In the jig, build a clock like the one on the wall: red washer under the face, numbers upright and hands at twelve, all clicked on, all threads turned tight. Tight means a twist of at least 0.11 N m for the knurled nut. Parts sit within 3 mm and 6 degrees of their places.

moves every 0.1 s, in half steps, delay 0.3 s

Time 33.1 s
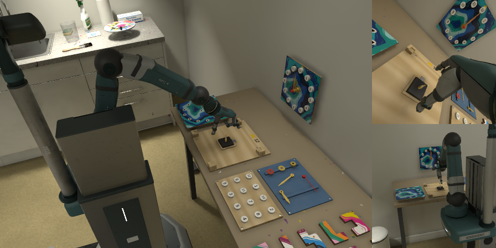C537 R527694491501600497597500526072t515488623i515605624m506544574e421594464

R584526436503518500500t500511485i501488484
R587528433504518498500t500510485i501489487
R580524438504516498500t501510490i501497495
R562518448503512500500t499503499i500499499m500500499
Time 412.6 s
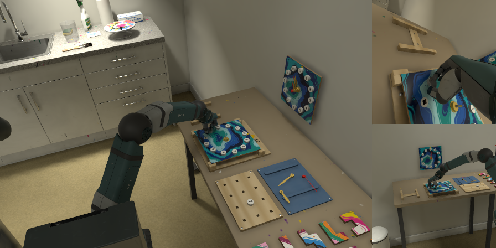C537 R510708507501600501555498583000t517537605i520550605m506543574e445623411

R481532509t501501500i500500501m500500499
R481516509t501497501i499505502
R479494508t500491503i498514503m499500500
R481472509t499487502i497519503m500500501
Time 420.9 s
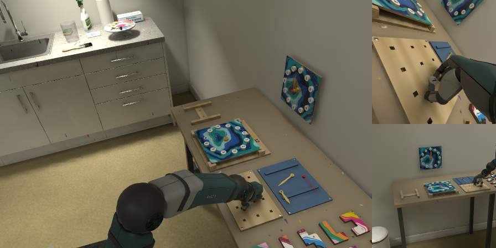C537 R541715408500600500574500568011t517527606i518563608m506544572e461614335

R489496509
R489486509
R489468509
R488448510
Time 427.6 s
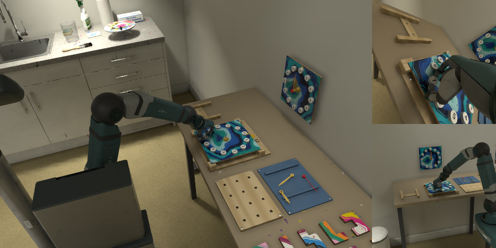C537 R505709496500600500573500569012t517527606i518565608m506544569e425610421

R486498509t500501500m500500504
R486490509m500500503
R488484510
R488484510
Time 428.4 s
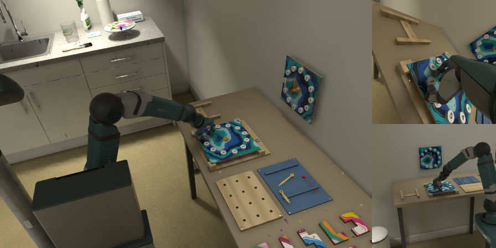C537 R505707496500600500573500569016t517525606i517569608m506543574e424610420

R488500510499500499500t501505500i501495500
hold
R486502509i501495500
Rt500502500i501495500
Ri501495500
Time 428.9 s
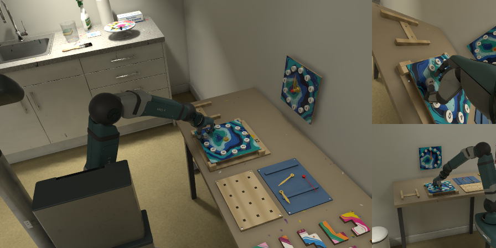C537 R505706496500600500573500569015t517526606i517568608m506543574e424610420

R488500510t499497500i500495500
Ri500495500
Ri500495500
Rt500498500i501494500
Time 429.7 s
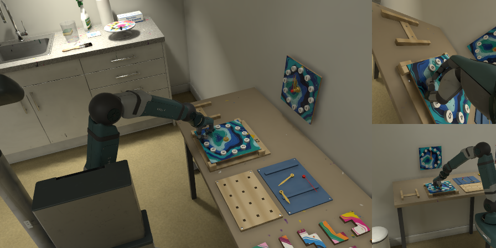C537 R505706496500600500573500569007t517527606i519556608m506543574e424610420

R486512509t500504501m500500501
R488514508t500503501
R488518508t500504501
R488524508t500504501
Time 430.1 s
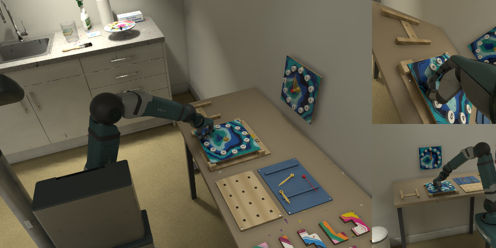C537 R505708496500600500573500569000t518533605i520550606m507543573e425610420

R488528508t500504501
R488532508t500504501
R488536508
hold
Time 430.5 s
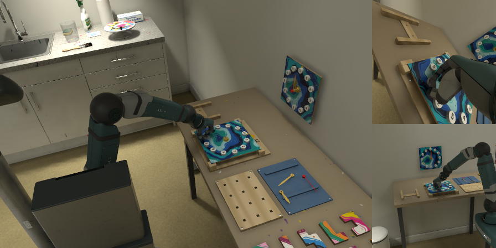C537 R505708496501600501573499569000t517536605i520549606m507543574e425610420

hold
R488516508t500489502i497520503
R488494508t500485501i496528502
R489470509t500482501i496531501
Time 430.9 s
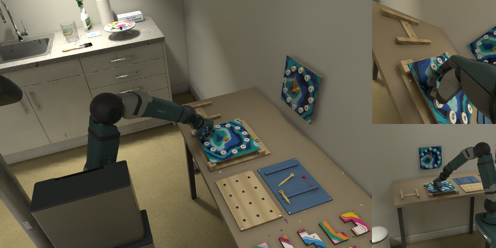C537 R505708496501600501573498569000t517537605i520549605m507543574e425610421

R490450507t500488501i498520499
R494450503499502499500t500497501i500501500
R501464499499506499500t500502501i501492501
R518480489500508500500t500503500
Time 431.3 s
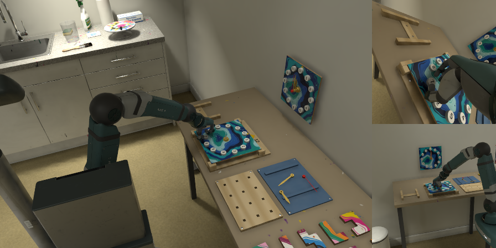C537 R504706496500600500573500569019t517525606i516573607m507543574e424610419

R533494479499512499500
R553502464499516499500i500498500
R568504451500520500500
R574504441500524500500
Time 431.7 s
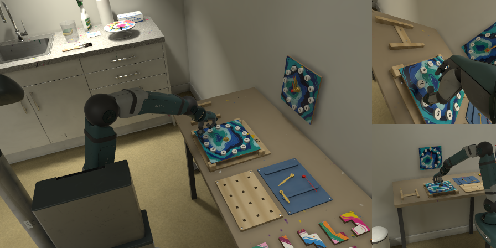C537 R508698494500600500575500566021t517522607i517573607m507543574e422609417

R577506435499522499500
R577506429500522497500
R574506424500522497500
R571508418499522499500
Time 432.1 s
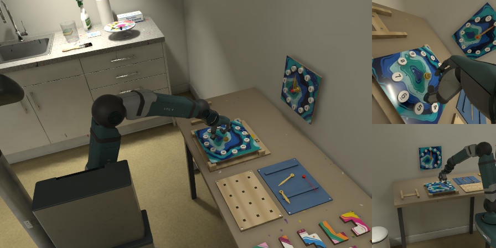C537 R523698483499600500583501555019t517523606i517571607m507543574e428610417

R568508416499522499500
R566510411500522500500
R562508407499520499500
R558510403500520497500
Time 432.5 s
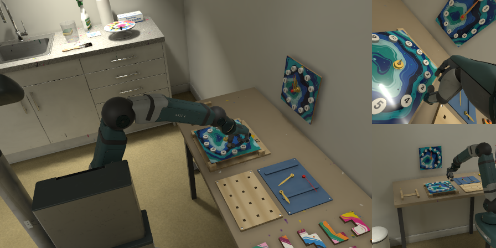C537 R539699467499600500591500541019t517523606i517571607m507543574e435612416

R555510400500520497500
R550510399500520500500
R546510395500520500500
R542510394500518500500
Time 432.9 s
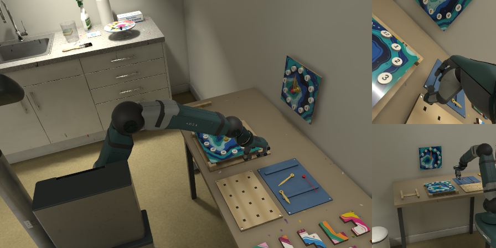C537 R553701449500600500596500527019t517523606i517571607m507543574e442615413

R539510397500518500500
R531508414501514499500
R520506437500510497500
R509504461
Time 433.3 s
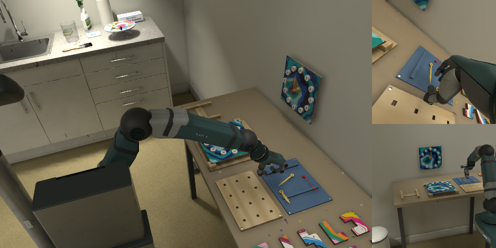C537 R564703428499600500599501512019t517523606i517571607m507543574e449618408

hold
hold
hold
hold
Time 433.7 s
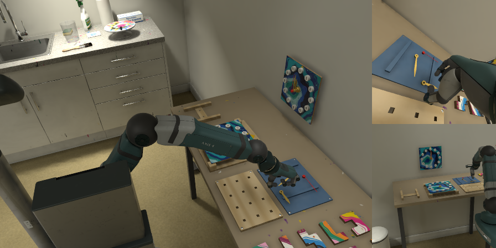C537 R569705416500600501600500504019t517523606i517571607m507543574e452620405

hold
R498500487
R500500486
R501500484
R502500486500500500500
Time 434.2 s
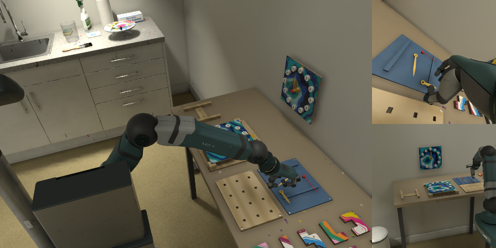C537 R569704416500600500600500504019t517523606i517571607m507543574e452620405

R501500487
hold
hold
R497502492
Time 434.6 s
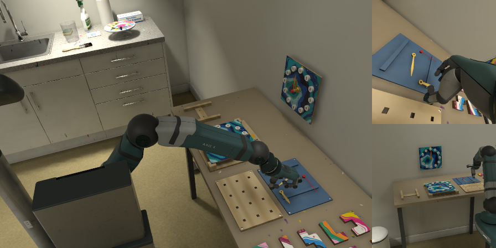C537 R570704415500600500600500504019t517523606i517571607m507543574e453620405

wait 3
R497516497t500504500i500496500
R497532503500498500500
R499544507500496500500t500502500i500499500
R500546508t500499500i500499500m500500499
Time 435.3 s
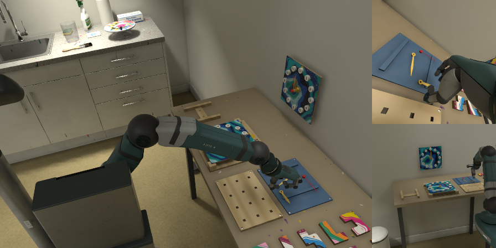C537 R570705414500600500600500504019t517523606i517571607m507543574e453620405

R499540504t500501500i500499500m499500500
R496532499t500499500m500500499
R497518494m500500499
Rt500500499i500499500m500501500
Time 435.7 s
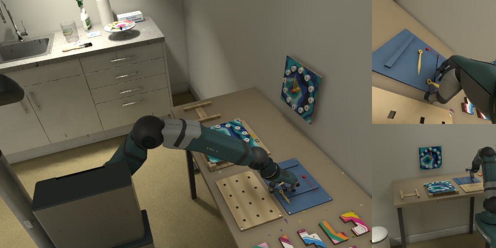C537 R571714417500600500600500506015t517526606i517568607m506543574e456623406

Rt500501500m500500499
Rm500500499
R496500493t501504500i501495500m500500501
Rt501505500
Ri501495500
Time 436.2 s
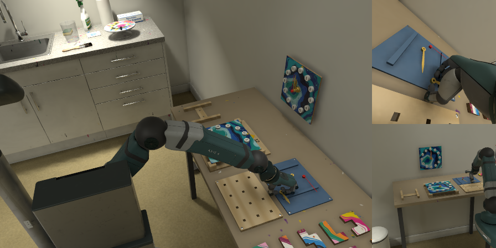C537 R571717418500600500600500506014t517526606i517567607m506544573e458624406

Ri500495500
Rt500502500i500495500
Rt500502500i500495500
Rt500503500i501495500
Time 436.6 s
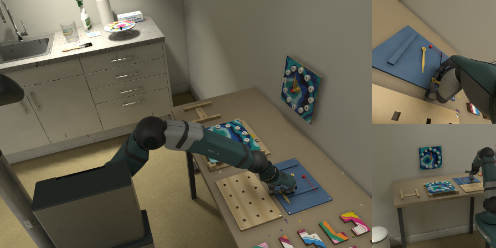C537 R571717418500600500600500506007t518531606i518562608m506544574e458624406

Rt500499500i500499500
Rt500501499i500499499m500500498
Ri500499498m500500497
Rt500504499i500497499
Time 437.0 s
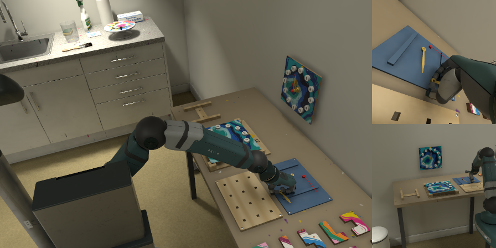C537 R571717418500600500600500506003t518533607i519557608m506544574e458624406

Rt500503499m500500497
Rm500500497
Rm500500497
Ri501497498m500500497
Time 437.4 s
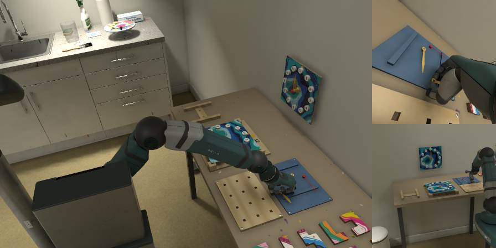C537 R571717418500600500600500506003t518533606i518557608m506544571e458624406

hold
hold
hold
hold
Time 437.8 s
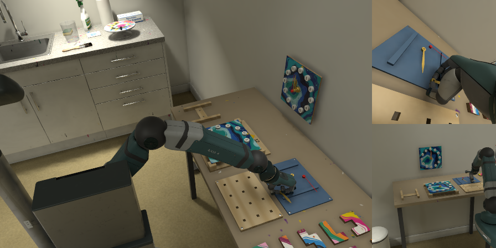C537 R571717418500600500600500506002t518534606i518557608m506544568e458624406

R498486493t500501500i500497499
R498468493m500500501
R497446494
R491434497500498500500t500500499i500498499m500500502
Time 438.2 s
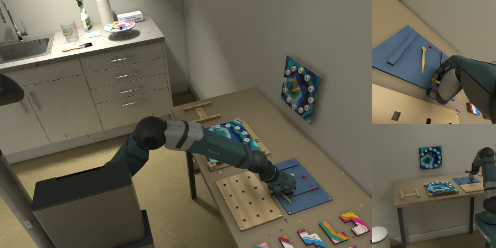C537 R571717418500600500600500506002t518534606i519558608m506544567e458624406

R481438515500496500500
R466452534500492500500m500500502
R450474554500488500500
R440492567500484500500
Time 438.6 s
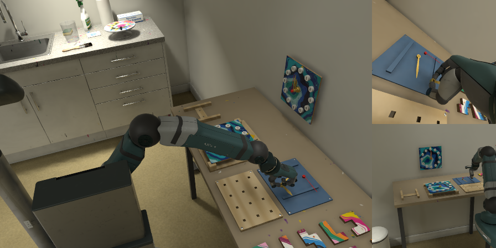C537 R570705419500600500600500506002t518533607i518558608m506544568e454621406

R436500577500482500500m500500501
R436500580500482500500
R433498580501482501500
R435498581501482501500
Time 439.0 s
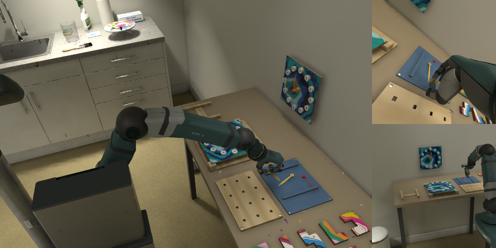C537 R559700432500600500599500516003t518533606i518558608m506544570e445616408

R435500581500482500500
R439500577500482500500
R451500564500486500500
R463500548500490500500
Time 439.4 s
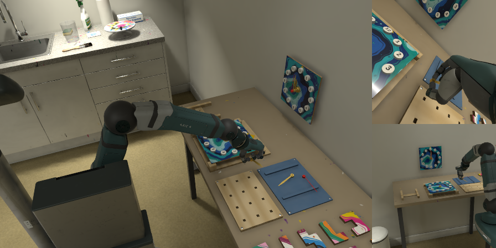C537 R546700449500600500596500529003t518533606i518558608m506543570e437612411

R477500528
hold
R495500506500500500500
hold
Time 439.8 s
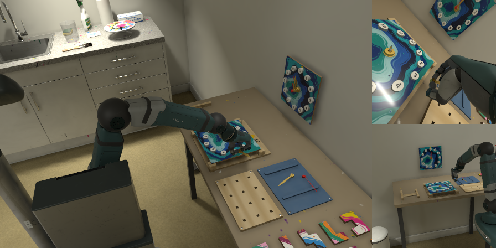C537 R537700460500600500592500539003t518533606i518558608m506543570e432611413

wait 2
R496500504500500500500
R496500507
R496500507
hold
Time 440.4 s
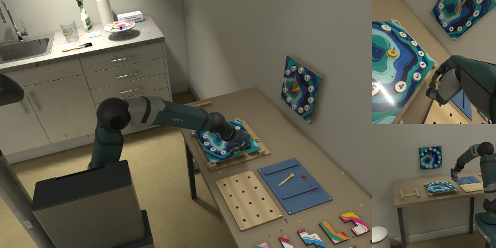C537 R537700461500600500592500539003t518533606i518558608m506543570e431611413

hold
hold
B508500501
B523500501
B539500502
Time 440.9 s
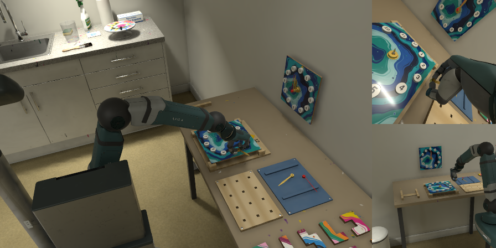C537 R537700461500600500592500539003t518533606i518558608m506543570e432611414

B549500502
B551500503
B545500504
B534500505
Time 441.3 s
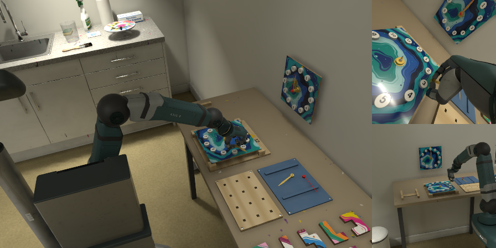C537 R534700470500600500592500539003t518533606i518558608m506543570e429611422

B518500504
hold
hold
hold
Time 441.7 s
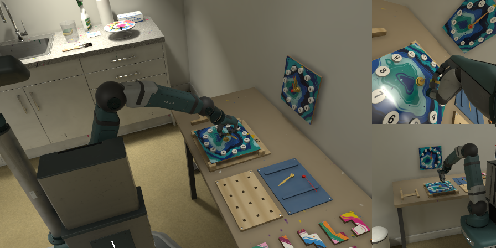C537 R528700488500600500592500540003t518533606i518558608m506543570e424611440

hold
R486498512
hold
hold
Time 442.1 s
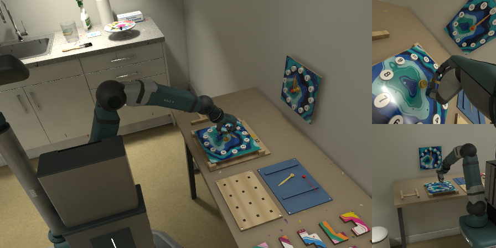C537 R529700490500600500592500540003t518533606i518558608m506543570e424611442

hold
hold
R492502512499500499500
R492502512497498500500
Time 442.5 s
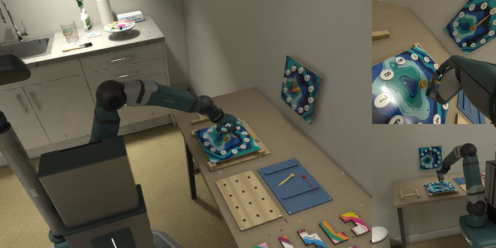C537 R528700490500600500592500540003t518533606i518558608m506543570e423611442

hold
R492500512499500499500
hold
hold
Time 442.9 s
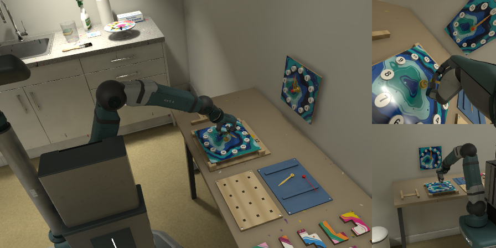C537 R528700490500600500591500541003t518533606i518558608m506543570e423611442

hold
hold
R492500512
R489500515
R491502516
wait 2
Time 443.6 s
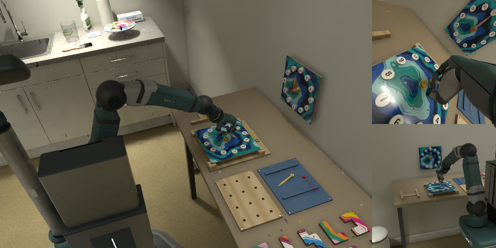C537 R528700490500600500591500541003t518533606i518558608m506543570e423611442

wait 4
R490504510
R490510510
R492512512
R492510512
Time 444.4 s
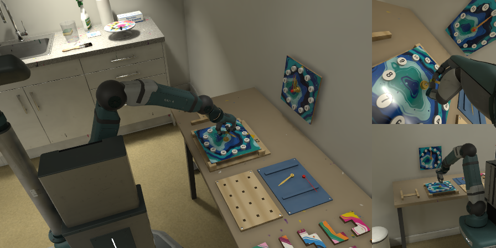C537 R528700491500600500591500541003t518533606i518558608m506543570e423611442

R492510512
R492510512
R492510512
R492510512
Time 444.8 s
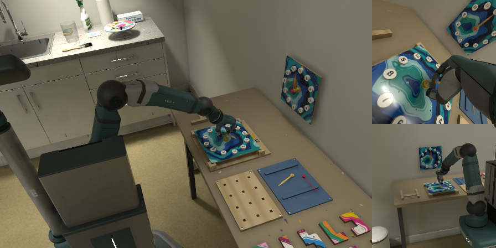C537 R527702491500600500591500542003t518533606i518558608m506543570e424611442

R493512510
R493512510
R492512509
R490512510
